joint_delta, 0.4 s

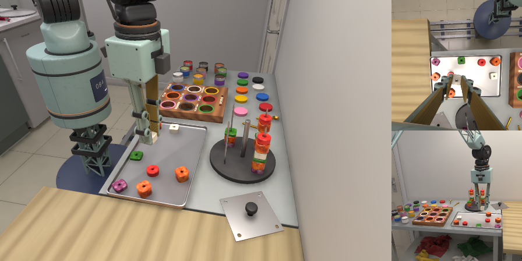R joints 43 36 109 -1 35 -31, 563 -495 984, -1 -1 -100, 19 98 -1, 28. Torso joints 153. Camera 768 -981 1365, -14 79 -59, 98 18 1

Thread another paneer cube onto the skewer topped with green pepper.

R433495440507567538498
